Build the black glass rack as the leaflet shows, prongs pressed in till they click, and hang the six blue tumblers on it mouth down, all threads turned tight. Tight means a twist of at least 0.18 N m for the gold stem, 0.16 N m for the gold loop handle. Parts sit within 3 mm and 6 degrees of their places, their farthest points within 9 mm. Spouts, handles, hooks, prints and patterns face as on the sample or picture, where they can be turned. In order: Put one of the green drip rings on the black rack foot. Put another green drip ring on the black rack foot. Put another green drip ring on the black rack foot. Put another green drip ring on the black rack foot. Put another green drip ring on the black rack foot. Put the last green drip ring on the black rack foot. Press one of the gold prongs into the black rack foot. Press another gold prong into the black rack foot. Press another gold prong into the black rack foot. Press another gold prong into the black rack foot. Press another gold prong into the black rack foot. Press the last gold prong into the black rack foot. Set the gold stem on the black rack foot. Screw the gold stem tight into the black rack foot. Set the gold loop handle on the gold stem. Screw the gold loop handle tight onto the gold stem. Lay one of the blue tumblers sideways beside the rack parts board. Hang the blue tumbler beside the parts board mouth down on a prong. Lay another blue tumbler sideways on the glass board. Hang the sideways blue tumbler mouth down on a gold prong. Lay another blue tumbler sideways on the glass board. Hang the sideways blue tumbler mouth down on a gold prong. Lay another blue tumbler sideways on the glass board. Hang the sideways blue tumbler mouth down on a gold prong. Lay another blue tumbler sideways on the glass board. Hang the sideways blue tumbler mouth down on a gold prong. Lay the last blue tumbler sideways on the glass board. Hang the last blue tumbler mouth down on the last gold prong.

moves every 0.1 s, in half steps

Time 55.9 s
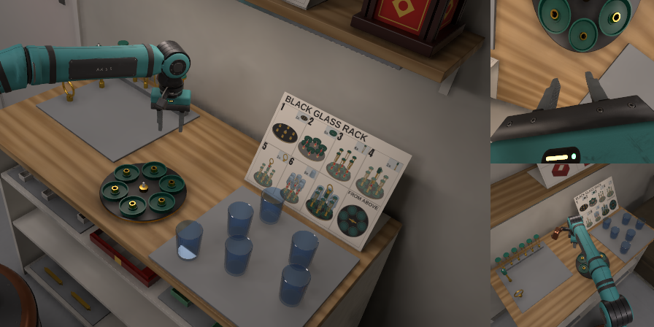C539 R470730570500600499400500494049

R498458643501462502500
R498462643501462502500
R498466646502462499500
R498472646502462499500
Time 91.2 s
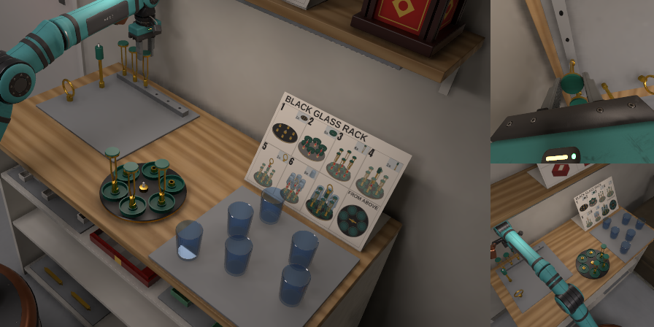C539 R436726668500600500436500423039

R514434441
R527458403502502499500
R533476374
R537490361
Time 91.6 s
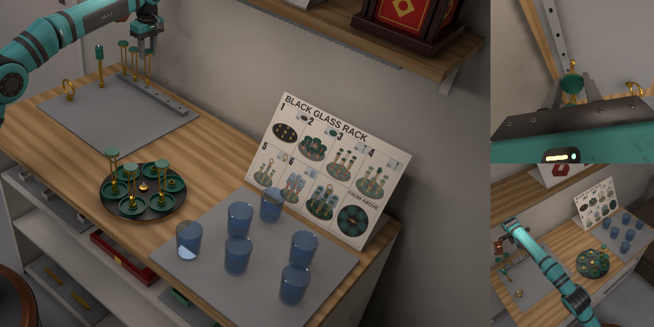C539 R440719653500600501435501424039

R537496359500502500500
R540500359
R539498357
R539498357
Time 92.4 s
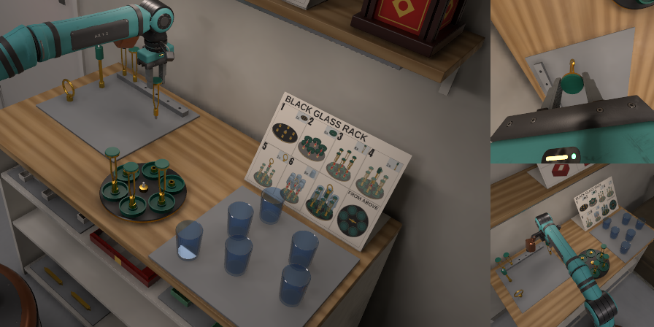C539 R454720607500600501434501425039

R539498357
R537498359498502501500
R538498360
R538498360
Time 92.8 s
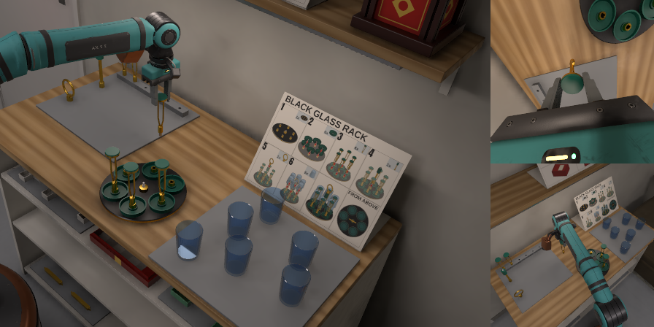C539 R461720584500600501433500426039

R538498360499502498500
R537498359
R537498359499502498500
R539498357500502500500
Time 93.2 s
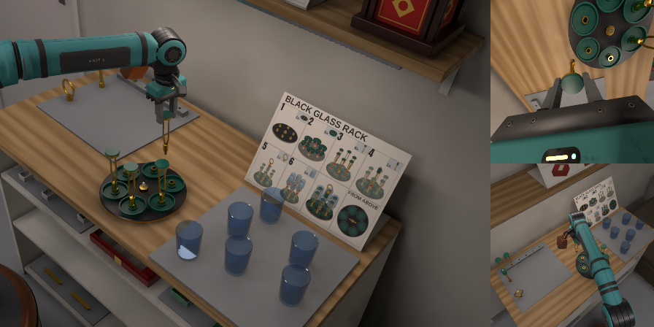C539 R467720562500600501432500426039

R539498357
R535502370500502500500
R529510392497502500500
R519512423
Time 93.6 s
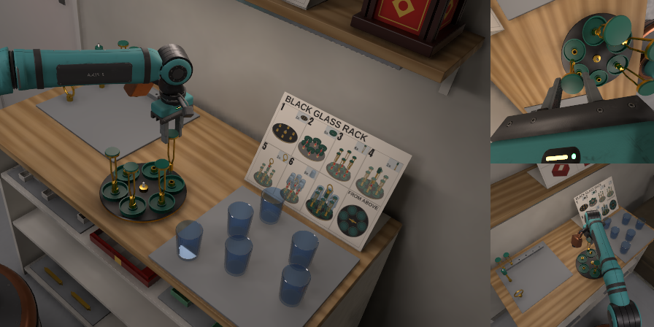C539 R473721541500600501432500427039

hold
hold
R499498496
hold
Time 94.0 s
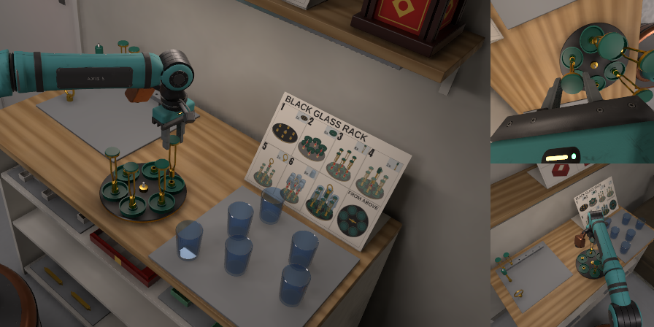C539 R475722538500600500431500427039

hold
hold
R496502501
R497508502
R497514502
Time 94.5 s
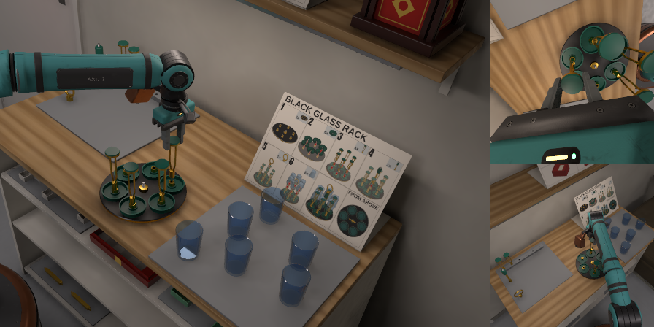C539 R475723538500600500431500427039

R496518501
R497520500
R497520500
R497514500
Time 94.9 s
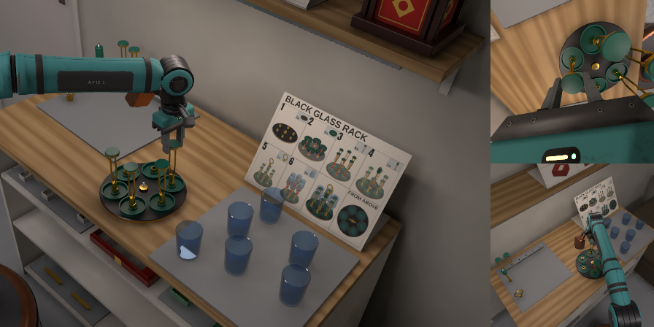C539 R474726538500600500431500427039

hold
hold
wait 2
R499506498
R499516498
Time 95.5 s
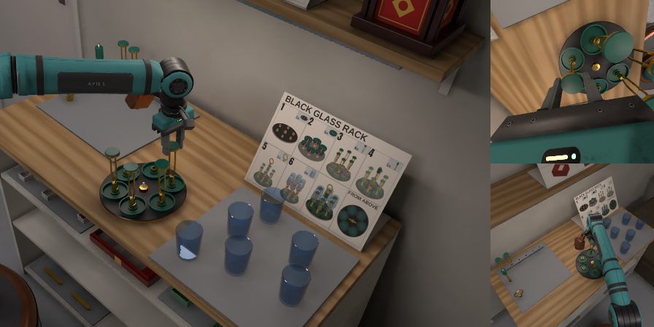C539 R474728538500600500431500427039

R497524500
R497530500
R498530501
R498528501
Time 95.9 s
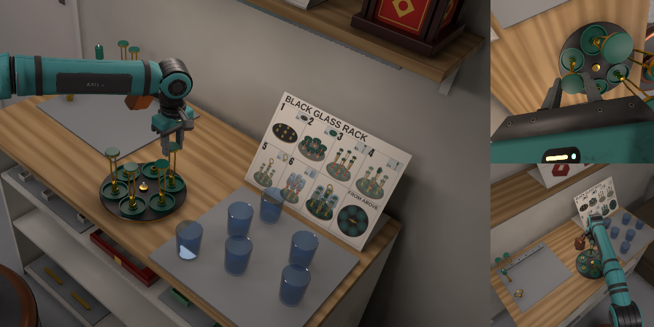C539 R474728538501600500431500427039

R498518501
R498508501
R498500501
R498494501
R498492501
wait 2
R498492501500500500511
hold
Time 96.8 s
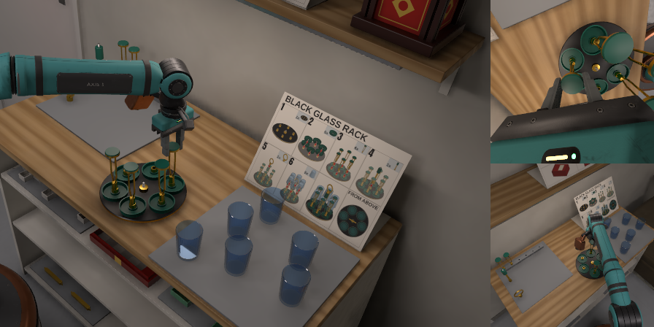C539 R474728538501600500431500427045

hold
hold
hold
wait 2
R496466501
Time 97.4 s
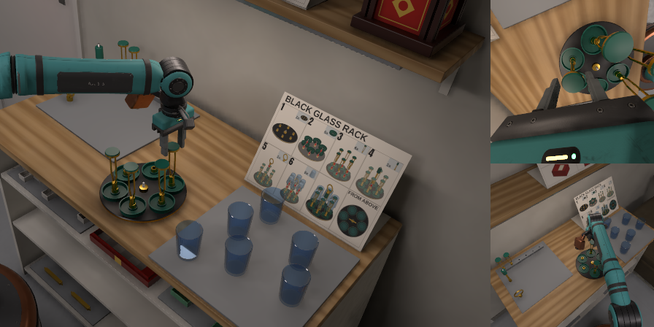C539 R475727538500600500431500427050

R494438509
R481434545
R468454586
R455480620
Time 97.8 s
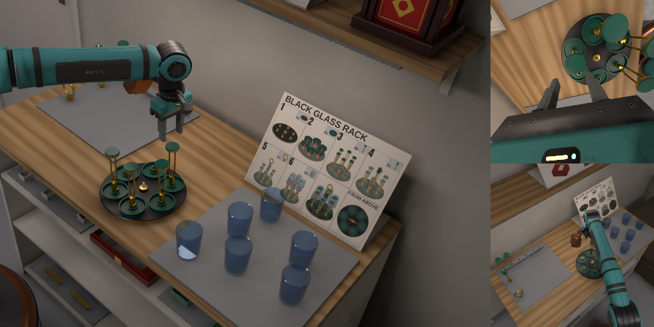C539 R472719546500600500431500427050

R451492632500498500500
R448496635
R448498635
R448498635501498502500
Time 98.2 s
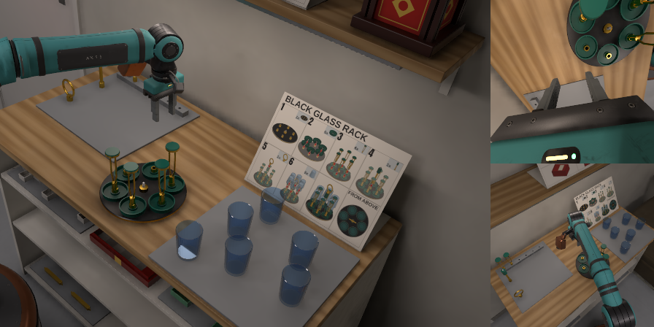C539 R464718568500600499432500427050

R449498636
R448498637
R448498637502498499500
R447498636
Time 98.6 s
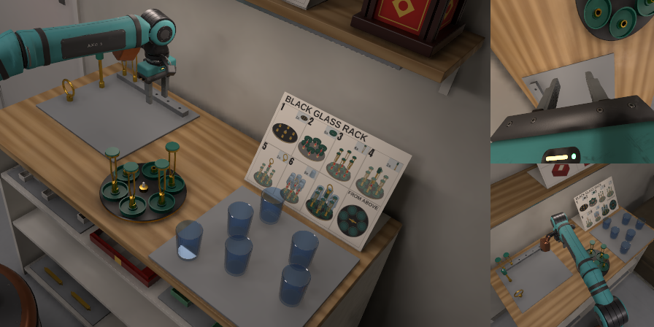C539 R456719590500600499433500426050

R448498635
R449496636503498500500
R449498636
R449498636501496502500
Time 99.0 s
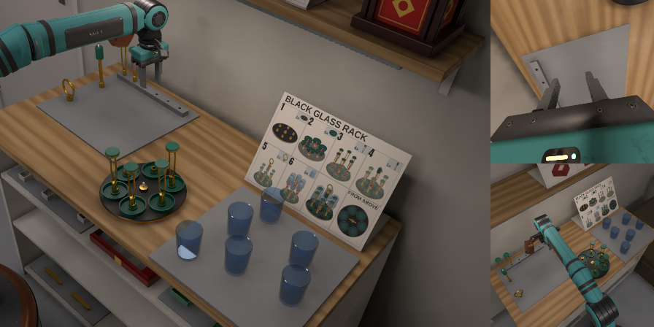C539 R448719613500600500433500426050

R448498635
R448498635
R449498636
R447498636502498499500
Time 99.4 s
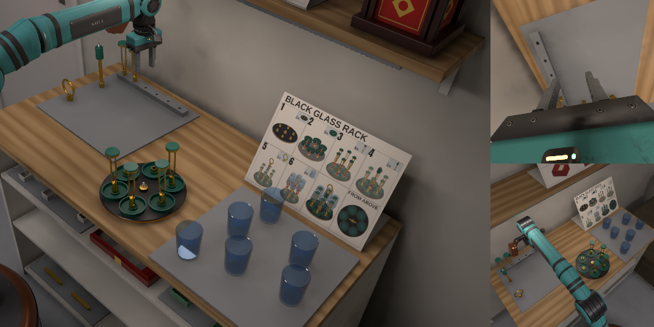C539 R440719635500600499434499425050

R448498637
R447498636
R448498635
R448498635501498502500
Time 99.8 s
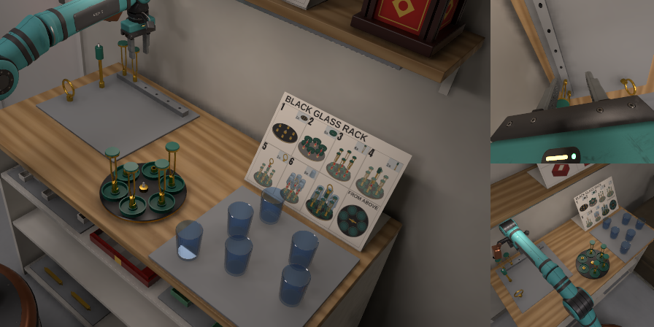C539 R432719657500600500435500424050

R451500632
R456506614
R466514590500498500500
R478512555
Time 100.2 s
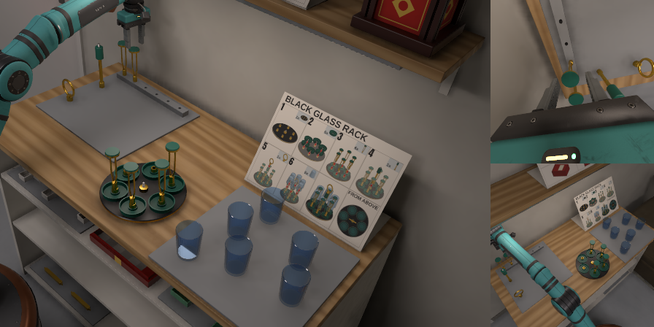C539 R425720675500600500435500424050

hold
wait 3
R499498498
hold
R499506498
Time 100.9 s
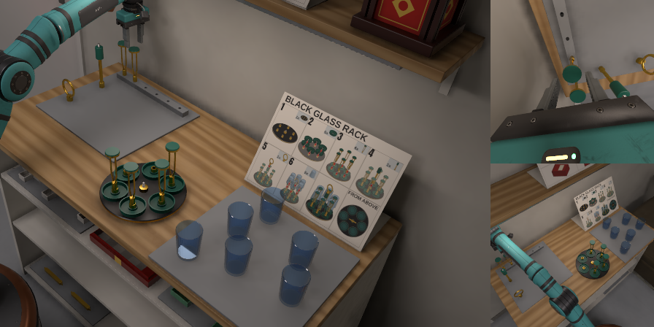C539 R424721677500600500436500423050

R499524498
R499540498
R499548498
R498542497
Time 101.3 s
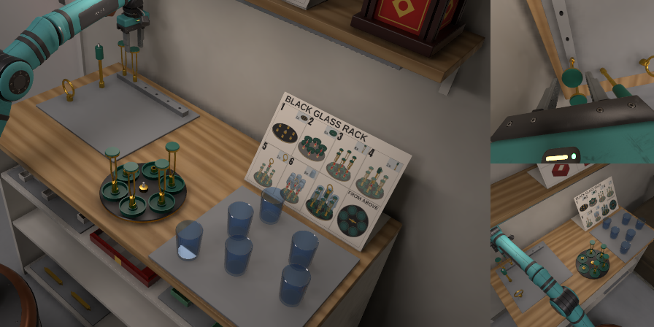C539 R424726677500600500436500423050

R498524497502500499500
hold
hold
hold
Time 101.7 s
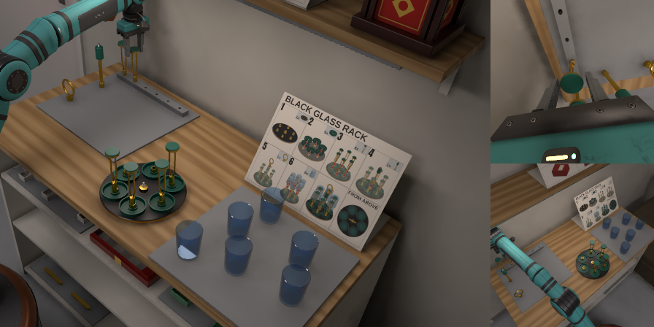C539 R424730677500600500436500423050

hold
R499498498500500500460
R499498498500500500460
R499498498500500500460
R499498498500500500490
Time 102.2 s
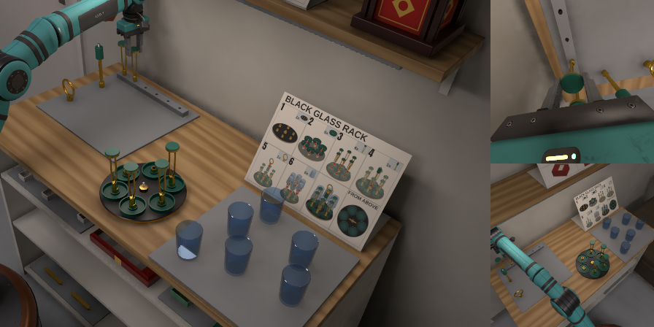C539 R424730677500600500436500423039

R499480498500500500490
R499448498500500500490
R499430478
R504434441
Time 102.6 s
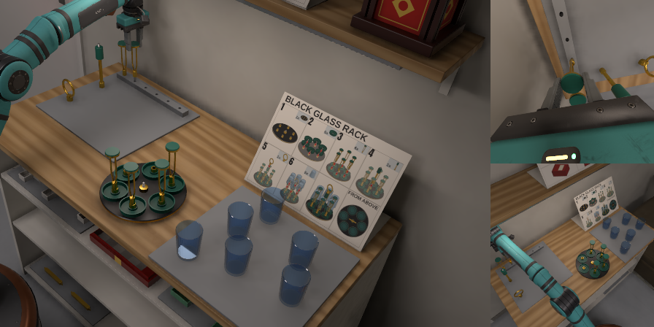C539 R424723676500600500436500423039

R510456403500502500500
R513474373
R513488363
R514496358500502500500
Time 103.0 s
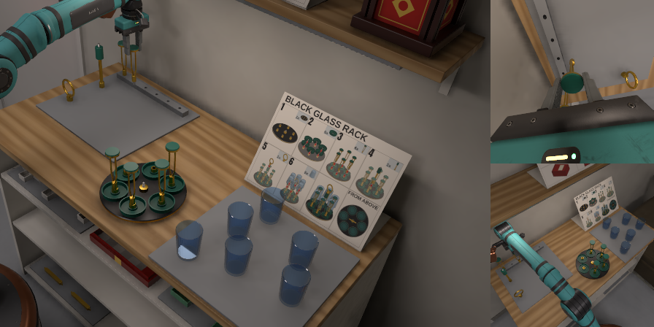C539 R427719657500600500435500424039

R513498356
R513500356
R513498356499502498500
R514498358
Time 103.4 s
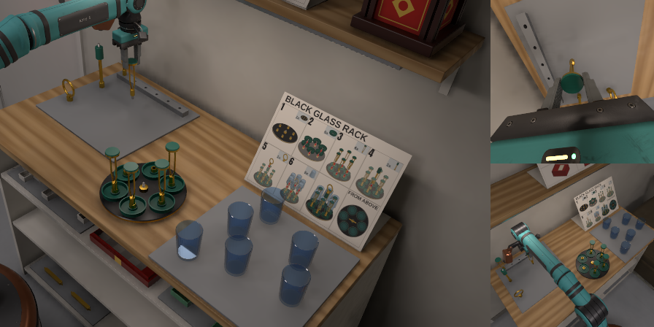C539 R430719634500600501434500425039

R514498358
R513498356500502500500
R513498356
R513498356500504500500
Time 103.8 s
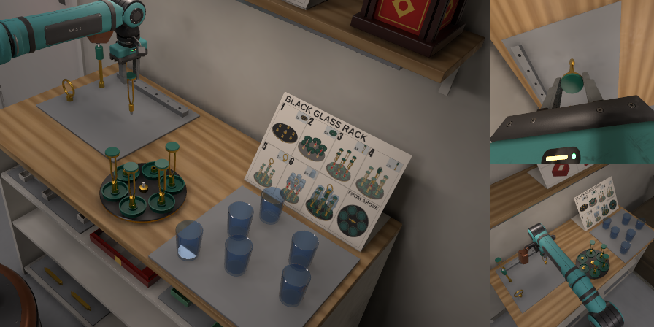C539 R432719610500600501434501425039

R514498358
R514498358
R514498358
R513498356497502500500
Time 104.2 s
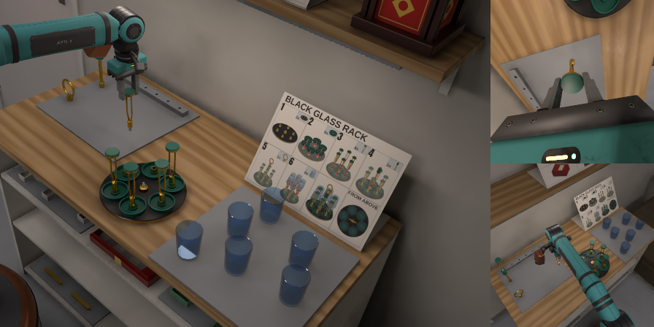C539 R435720587500600501433501426039

R513498356
R513498356
R513498356500502500500
R513498359
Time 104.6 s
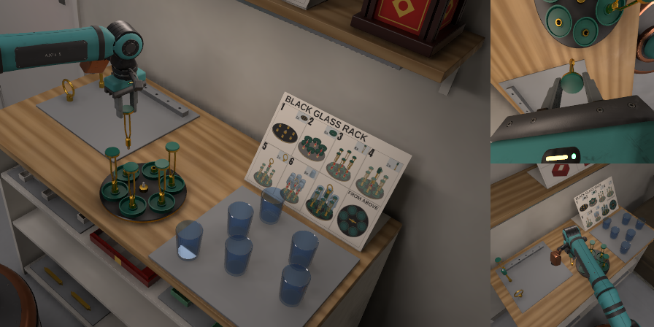C539 R438720564500600501432500427039

R511502370500502500500
R509510391
R507512424497502500500
R504510458
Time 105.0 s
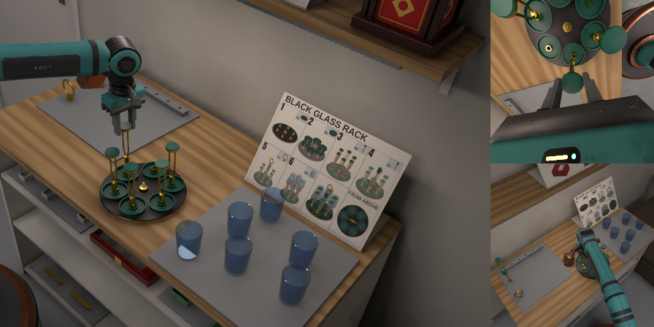C539 R440722547500600501431500427039

hold
hold
R496496498
hold
hold
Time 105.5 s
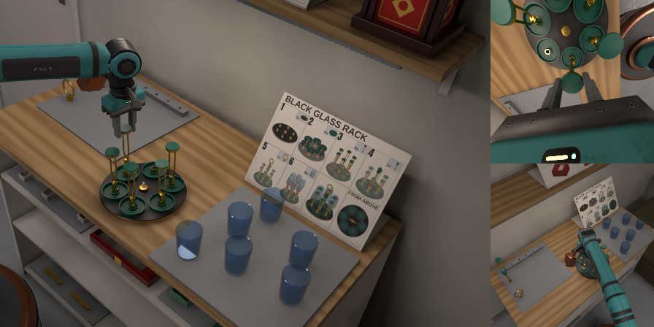C539 R440722546500600500431500427039

hold
R497504500
R496510501
R496516501
R496520501
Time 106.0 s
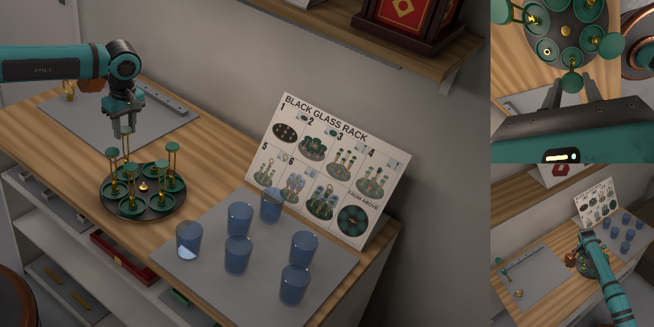C539 R440724546500600500431500427039

R497520500
R497520500
hold
R497506500
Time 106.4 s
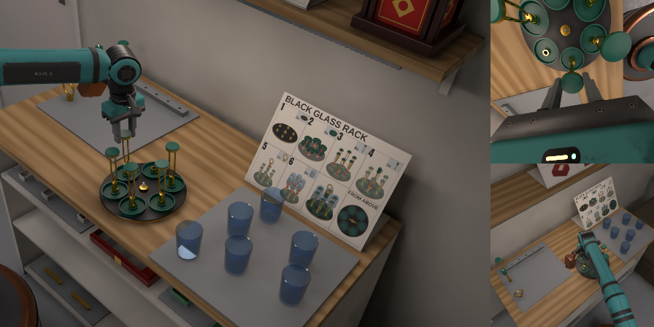C539 R440727546500600500431500427039

hold
hold
R497508500
R497516500
R497524500
